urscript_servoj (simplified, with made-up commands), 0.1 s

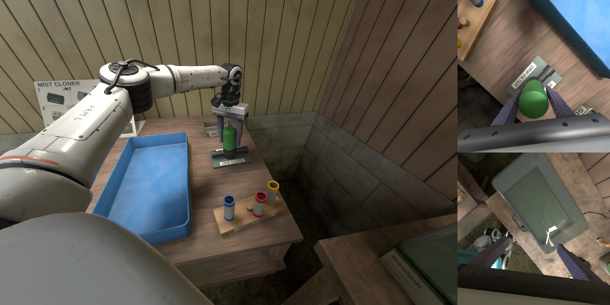R joints 2 127 23 100 -48 104 -157, 332 -385 1183, 0 0 -100, 0 -100 0, 128. L joints 105 38 -113 56 -72 86 25, 593 360 949, 0 0 -100, -18 98 0, 65. Torso joints 339. Base. Head 35 38. Camera 141 50 1320, 64 45 -62, 57 -82 0
right: servoj([0.0390, 2.2177, 0.4092, 1.7489, -0.8294, 1.8131, -2.7413])
right: rq_move(0)
left: servoj([1.8404, 0.6616, -1.9769, 0.9708, -1.2622, 1.5026, 0.4311])
left: rq_move(125)
set_torso([0.339])
set_base([0.000, 0.000, 0.0000])
set_head([0.6121, 0.6649])

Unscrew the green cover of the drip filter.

right: servoj([0.0389, 2.2183, 0.4095, 1.7480, -0.8290, 1.8138, -2.7416])
left: servoj([1.8309, 0.6650, -1.9529, 0.9724, -1.2814, 1.5116, -0.0445])
